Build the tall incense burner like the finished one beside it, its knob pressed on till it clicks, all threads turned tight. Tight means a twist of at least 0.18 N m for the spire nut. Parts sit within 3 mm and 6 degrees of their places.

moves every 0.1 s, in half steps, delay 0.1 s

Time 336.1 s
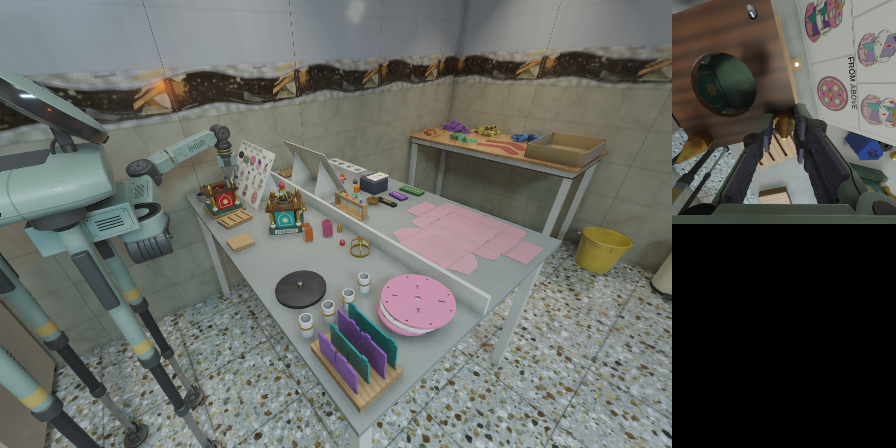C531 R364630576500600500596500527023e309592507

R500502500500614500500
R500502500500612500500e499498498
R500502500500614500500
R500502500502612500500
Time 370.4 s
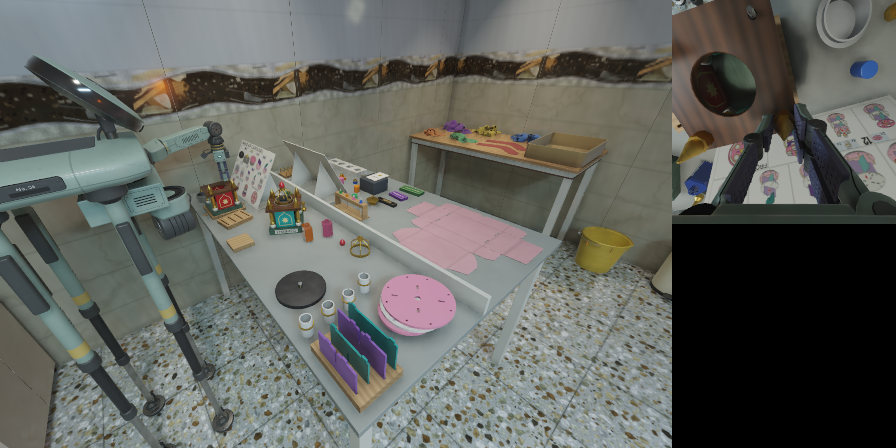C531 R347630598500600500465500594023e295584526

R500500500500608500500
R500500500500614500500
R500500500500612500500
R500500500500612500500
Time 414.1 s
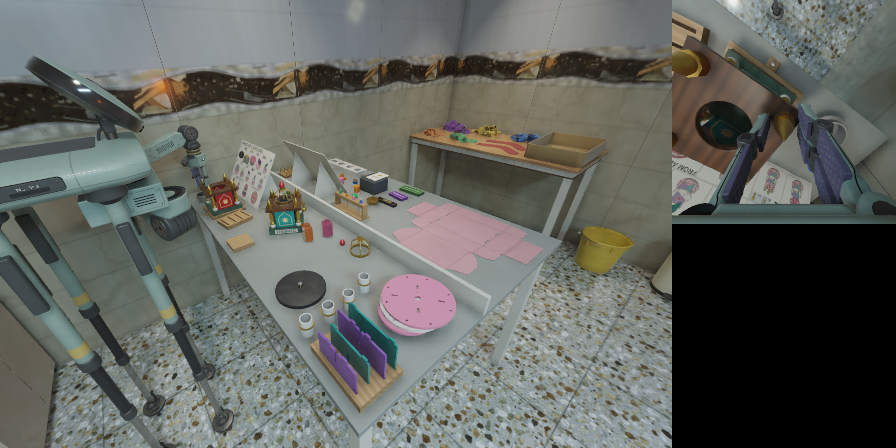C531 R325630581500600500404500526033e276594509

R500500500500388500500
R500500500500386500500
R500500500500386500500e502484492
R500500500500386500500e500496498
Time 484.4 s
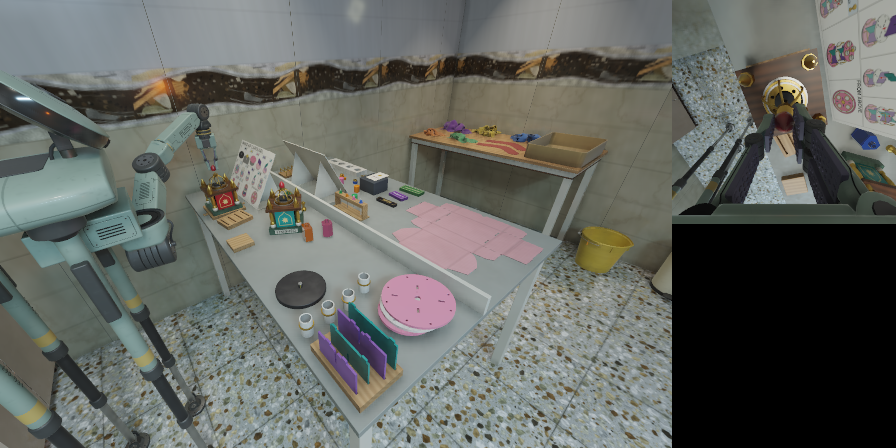C531 R344608578499600500593501538021e325583498

R502510500
R502510500
R500510500
R500510500
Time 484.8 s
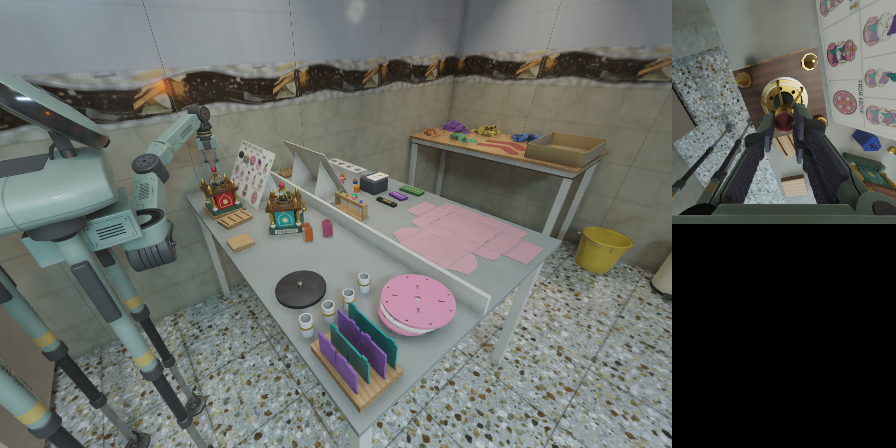C531 R345610578499600500593501538021e324584498

R500510500
R502510500
R500510500
R500506500
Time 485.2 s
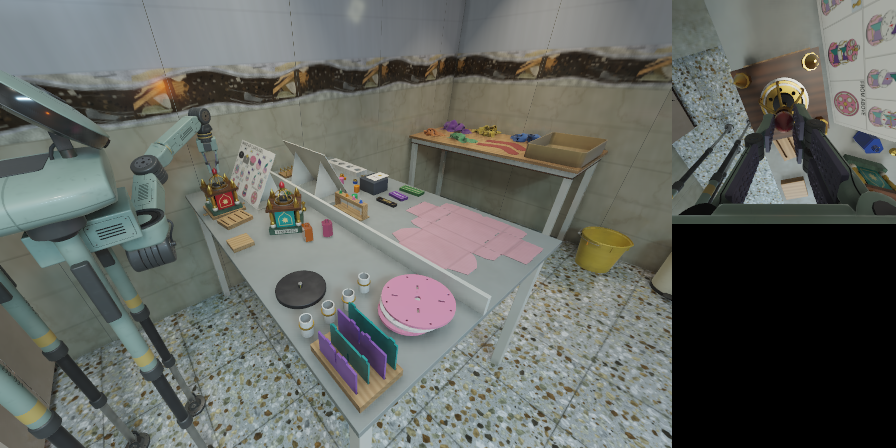C531 R345612578499600500593501538021e322585498

hold
R500500500
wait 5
R502506500
R502510500500500498500
R500514500
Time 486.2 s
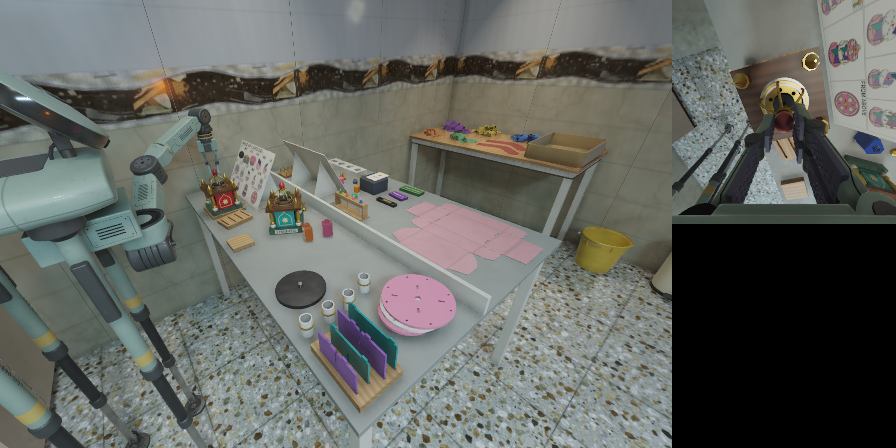C531 R345612578499600500593501538021e322585498

R500518500
R500522502
R500524502
hold
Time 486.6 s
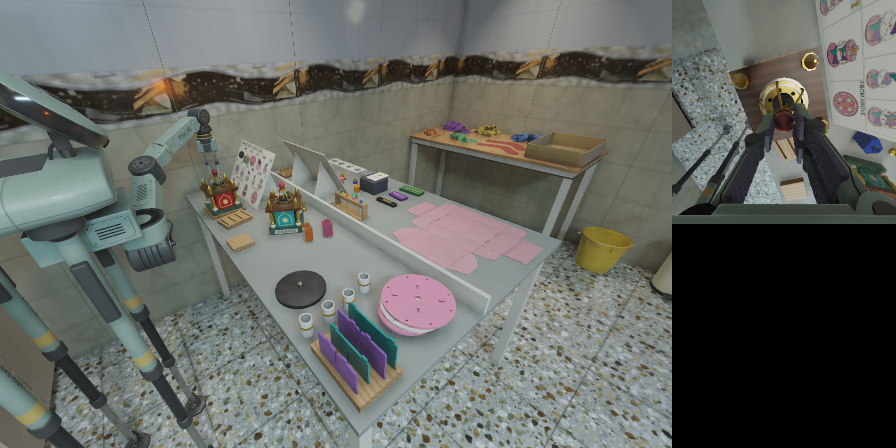C531 R345613578500600501593499538021e321585497

hold
R502512500
R502502500498500501515
R502498500
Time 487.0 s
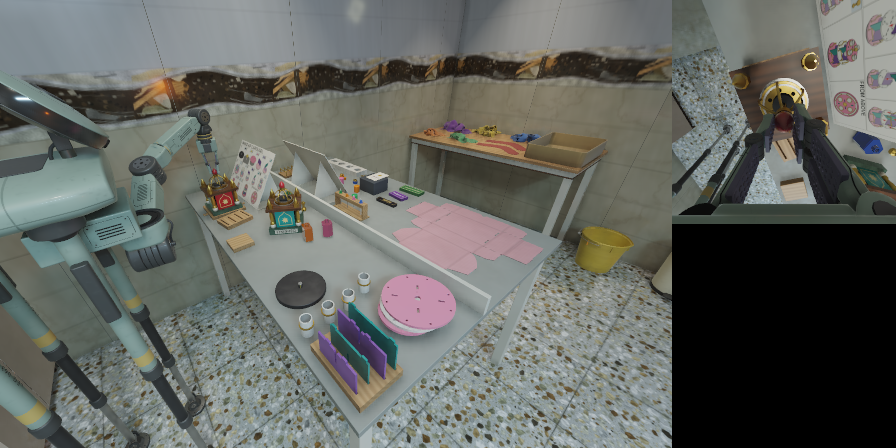C531 R345613578500600501593500538021e321585498

hold
hold
hold
hold
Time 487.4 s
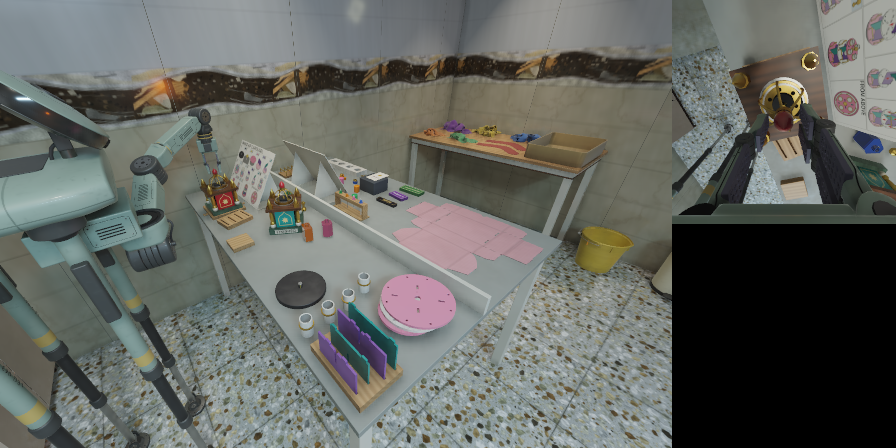C531 R345613578500600500593500538037e322585498

R500498500
R498488500
R498476500
R500476500500500498500
R500482500
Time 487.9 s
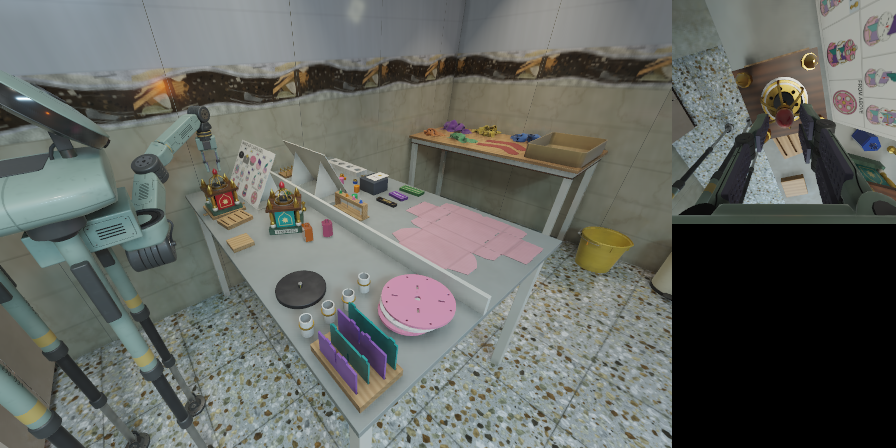C531 R345609578500600500593500538037e323584498

hold
hold
R500500500500502500473
hold
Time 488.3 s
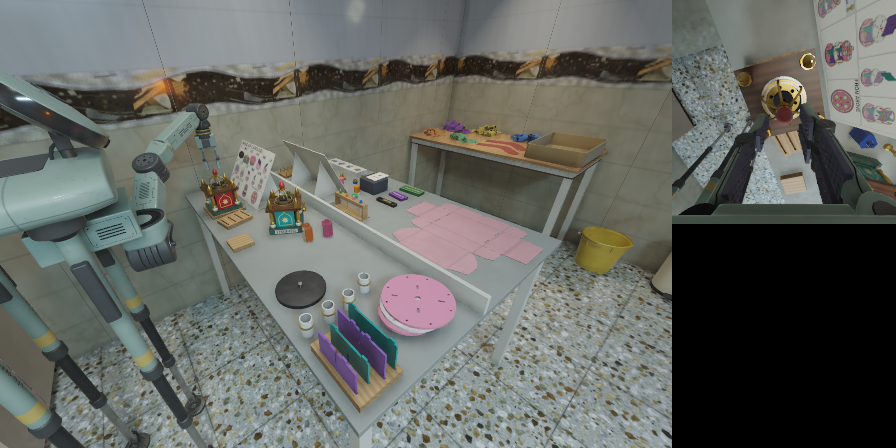C531 R345608578500600500593499538036e324583498

R500500500
hold
hold
hold
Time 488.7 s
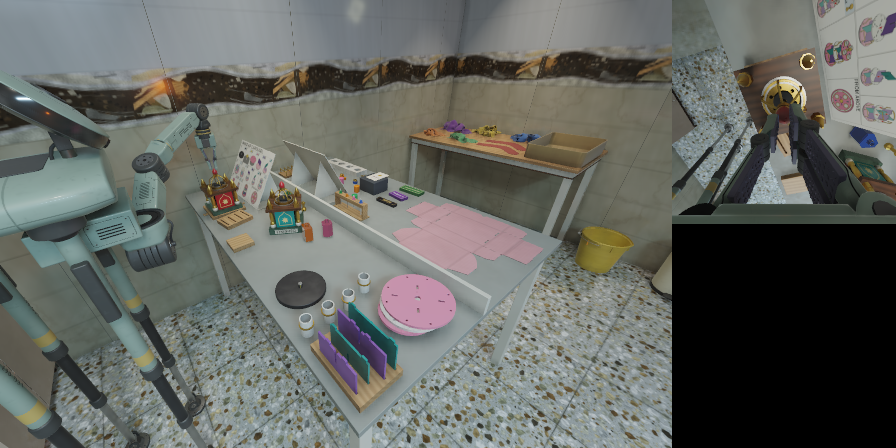C531 R345608578501600500593499537009e325583498

R500502500
R500504500
R500508500
R500508500
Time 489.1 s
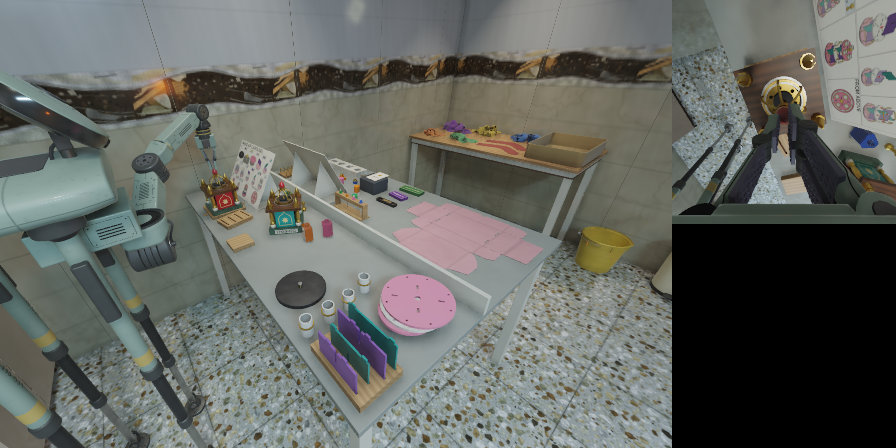C531 R345608578501600500593499537009e324583498

R500508500
R500510500
R500514502
R500516502
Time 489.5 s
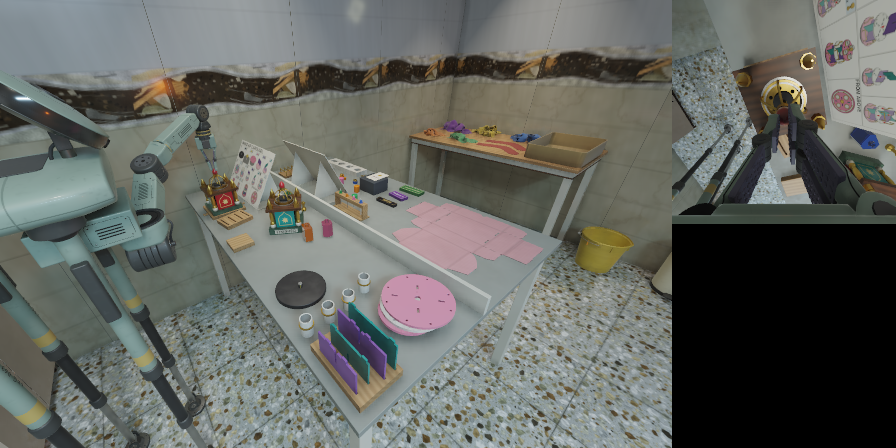C531 R345609578501600501593499537010e323584498

R500520502
hold
hold
hold
Re497516505
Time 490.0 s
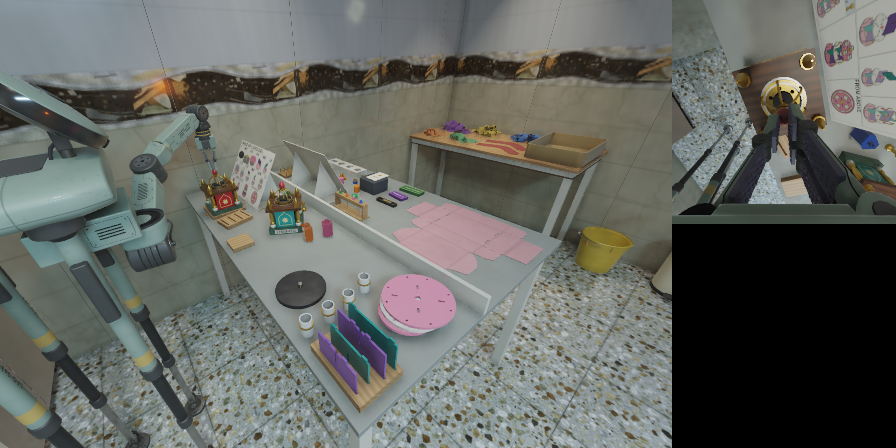C531 R345609578501600501593499537010e323584497

Re498524510
hold
R500512502e500516508
R500502502
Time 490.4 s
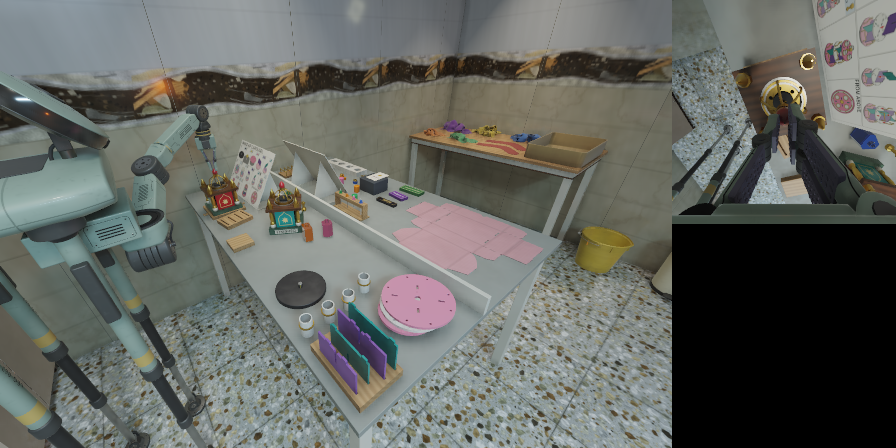C531 R345609578501600501593499537010e323586498

R500484500
R501460496502498500500e518466494
R503452480510500502500
R502460461518500502540e429492463
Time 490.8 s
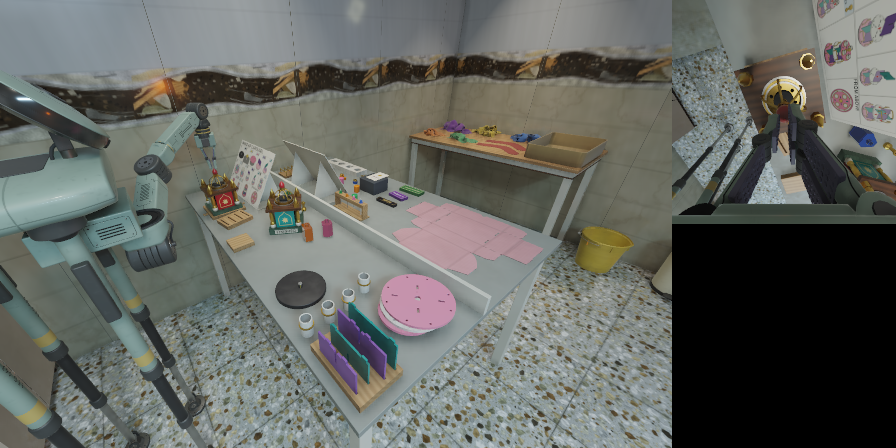C531 R345605578501600501593499537009e325583498

R501474447524500502540e400512454
R503482439531500502540e393516442
R505486431533500500540
R505490425535500501540
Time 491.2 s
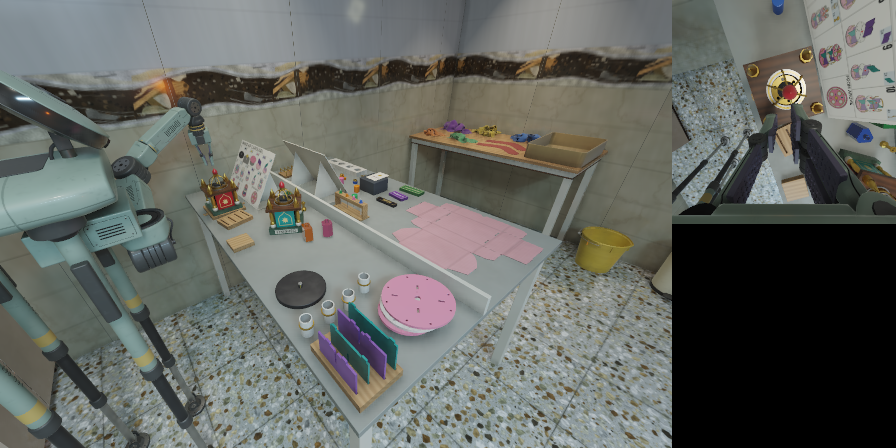C531 R345599568498598519593495537020e307583489

R504490429533500500540
R503492449523500500540
R502496468513500499534
R501500486506500500500
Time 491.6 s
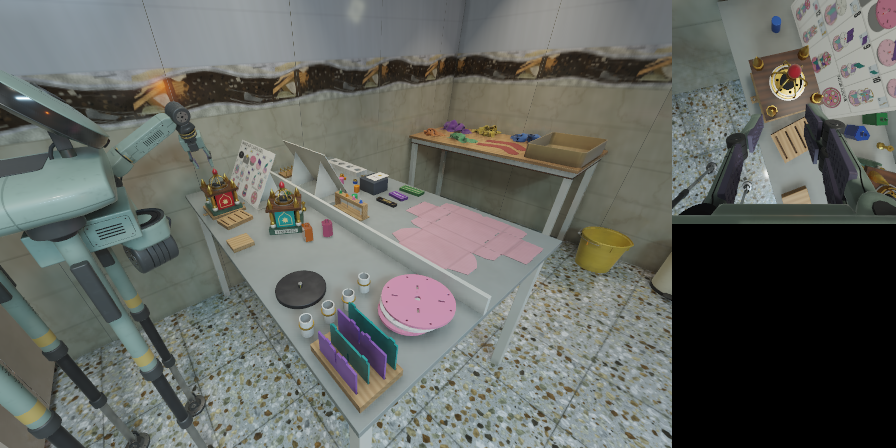C531 R346596554498591541593487534055e290586475

hold
hold
hold
R500500500
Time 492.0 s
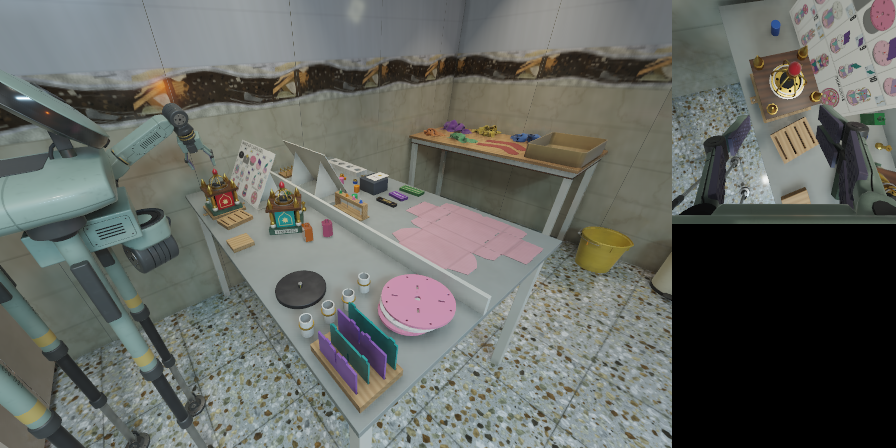C531 R346596552498590544593486534080e289587473

hold
hold
hold
hold
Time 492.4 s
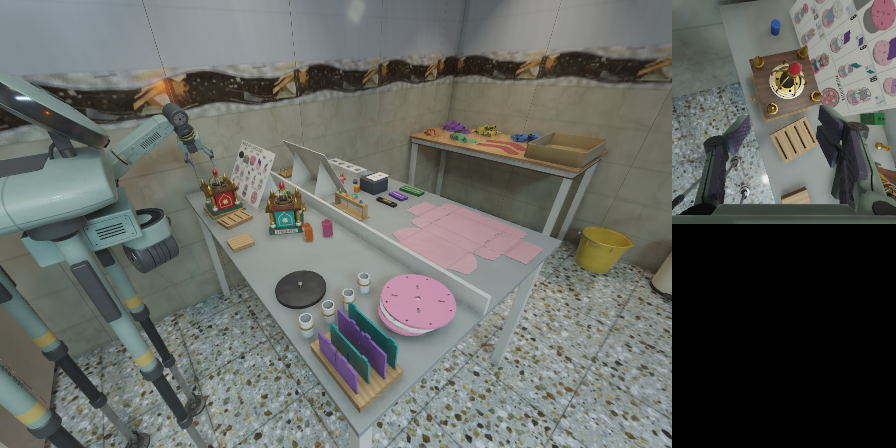C531 R346596552498590544593486534079e289587474

hold
hold
hold
hold
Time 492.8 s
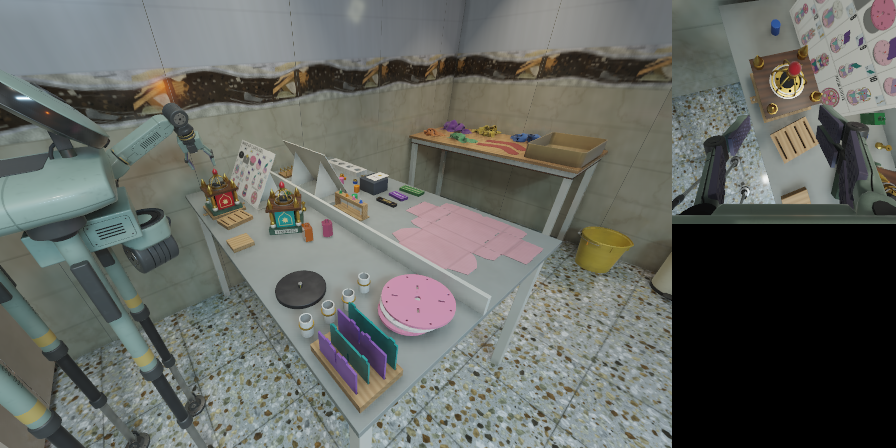C531 R346596552498590544593486534079e289587474

done
